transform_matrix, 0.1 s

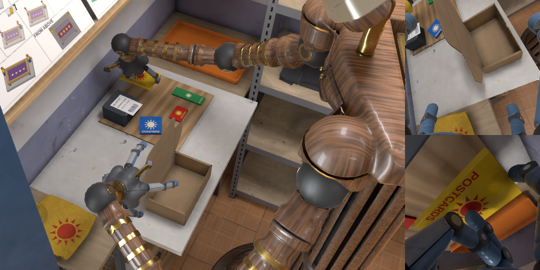R 720 -622 130, -13 -42 -90, -27 -86 44, 0, tips 0 34 118, 81 0 181, 0 -2 161, -82 0 181. L 560 53 314, -20 -72 -67, -98 8 20, 195, tips 0 110 179, 110 0 179, 0 -110 179, -110 0 179. Base. Camera 338 896 1555, 3 -65 -76, -99 -14 7
right matrix: 0.955 -0.266 -0.130 0.720 -0.296 -0.856 -0.423 -0.622 0.001 0.442 -0.897 0.130; gripper: 0.000; thumb: 0.000 0.034 0.118; index: 0.081 0.000 0.181; middle: 0.000 -0.002 0.161; ring: -0.082 0.000 0.181
left matrix: 0.089 -0.976 -0.198 0.560 -0.693 0.082 -0.716 0.053 0.715 0.201 -0.669 0.314; gripper: 0.195; thumb: 0.000 0.110 0.179; index: 0.110 0.000 0.179; middle: 0.000 -0.110 0.179; ring: -0.110 0.000 0.179
base: 0.000 0.000 0.000

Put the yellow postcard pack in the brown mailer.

right matrix: 0.955 -0.267 -0.130 0.721 -0.297 -0.857 -0.421 -0.623 0.001 0.441 -0.898 0.129; thumb: 0.000 0.034 0.121; index: 0.069 0.000 0.181; middle: 0.000 -0.010 0.155; ring: -0.069 0.000 0.181
left matrix: 0.089 -0.976 -0.198 0.561 -0.693 0.082 -0.716 0.053 0.715 0.201 -0.669 0.313
base: -0.004 0.002 -0.003
